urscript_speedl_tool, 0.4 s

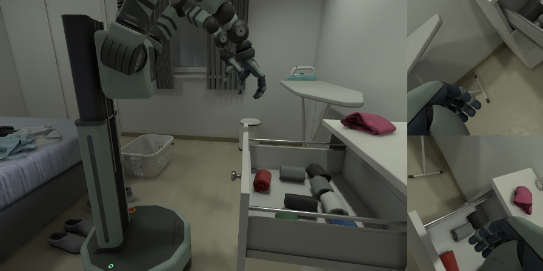R 157 112 804, -26 97 -1, 96 26 7, 44, tips 13 11 105, 18 68 105, 3 68 105, -10 68 102. L 132 109 1101, -25 97 -3, -96 -26 -7, 44, tips 13 -11 104, 18 -68 105, 3 -68 105, -11 -68 102. Base. Camera 1066, 0 32 95, 100 0 0

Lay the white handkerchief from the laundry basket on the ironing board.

speedl(in_tool([0.000, 0.000, 0.000, 0.00, 0.00, 0.00]), a=5) # right
rq_move(117) # right
set_thumb([0.000, 0.000, 0.000]) # right
set_index([0.000, 0.000, 0.000]) # right
set_middle([0.000, 0.000, 0.000]) # right
set_ring([0.000, 0.000, 0.000]) # right
speedl(in_tool([0.000, 0.000, 0.000, 0.00, 0.00, 0.00]), a=5) # left
rq_move(117) # left
set_thumb([0.000, 0.000, 0.000]) # left
set_index([0.000, 0.000, 0.000]) # left
set_middle([0.000, 0.000, 0.000]) # left
set_ring([0.000, 0.000, 0.000]) # left
set_base([0.196, 0.200, 0.468])
